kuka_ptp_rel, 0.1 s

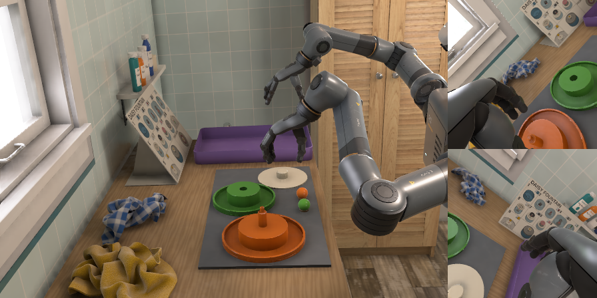R joints 51 96 -26 103 -91 74 -153, 543 -264 275, 3 -3 -100, 100 -2 3, 96, tips 17 -13 122, 29 106 123, 6 107 125, -18 107 121. L joints 69 57 -43 129 61 -102 68, 521 123 238, 3 3 -100, -99 11 -2, 57, tips 17 -10 124, 27 -83 125, 6 -84 125, -16 -83 121. Torso joints 593. Camera 437 1361 776, 18 -91 -38, -98 -17 -7

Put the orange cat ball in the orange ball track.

R: PTP_REL {A1 0.05, A2 -0.10, A3 -0.04, A4 -0.06, A5 -0.07, A6 0.04, A7 -0.01}
L: PTP_REL {A1 0.43, A2 -2.87, A3 -2.55, A4 -0.34, A5 -1.88, A6 0.19, A7 1.46}
L: GRIP(55.6)
L: SET_thumb({thumb_x 0.0, thumb_y 1.9, thumb_z -0.1})
L: SET_index({index_x -0.2, index_y -1.0, index_z 0.0})
L: SET_middle({middle_x 0.0, middle_y -1.8, middle_z 0.0})
